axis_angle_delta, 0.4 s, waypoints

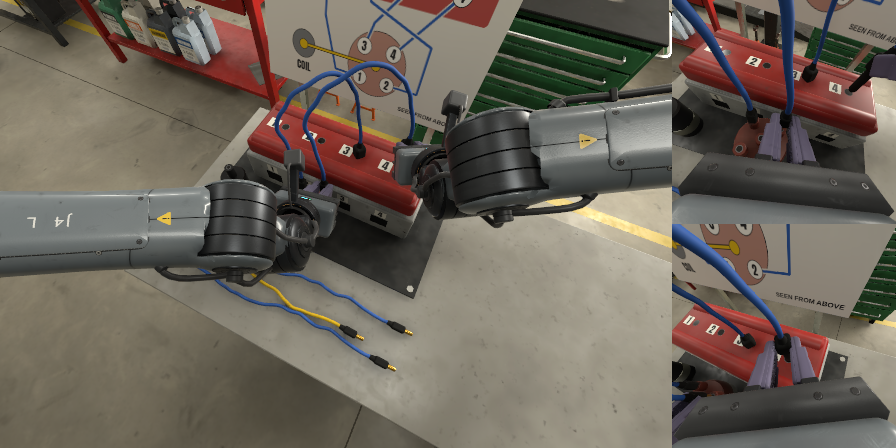R 545 -202 215, 78 -8 -62, -11 -99 -1, 21. L 517 -36 169, 71 -35 -61, -45 -90 0, 14. Base. Head -10 64. Camera 221 -11 636, 43 -8 -90, -17 -98 0

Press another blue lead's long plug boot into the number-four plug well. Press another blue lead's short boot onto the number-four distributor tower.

right position: 0.0 0.1 -0.8; rotation: -0.98 0.20 0.01 0.5; gripper: 0.0
left position: 0.0 0.2 -0.6; rotation: 0.40 0.50 -0.77 0.2; gripper: 0.0
base: 0.0 0.0 0.0
head: -0.1 0.0
